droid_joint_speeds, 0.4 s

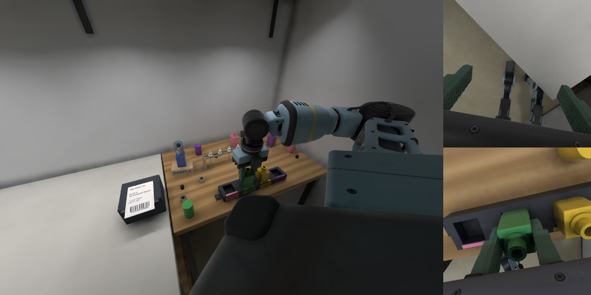R joints 104 103 -75 133 91 -86 65, 315 -452 63, 1 0 -100, -56 -83 -1, 36. L joints 152 34 -90 105 119 -99 73, 442 134 272, 0 0 -100, 0 -100 0, 110. Torso joints 339. Head -57 34. Camera 184 -74 457, 45 -69 -57, -84 -54 0

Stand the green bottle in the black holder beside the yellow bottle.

[-0.05, 0.00, -0.05, 0.00, -0.06, 0.08, 0.01, 1.00, 0.00, 0.00, 0.00, 0.00, 0.00, 0.00, 0.00, 0.00, 0.000, 0.00, 0.00]
